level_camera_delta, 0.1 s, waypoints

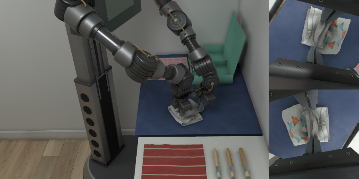R 139 1049 1258, 3 97 24, 40 21 -89, 3. L 233 1048 1286, -19 97 13, -38 -20 90, 3. Base. Camera 1093, -5 57 82, 100 9 0

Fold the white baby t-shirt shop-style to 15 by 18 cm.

R501503499500500500497 L501504502500500500497 B500500500
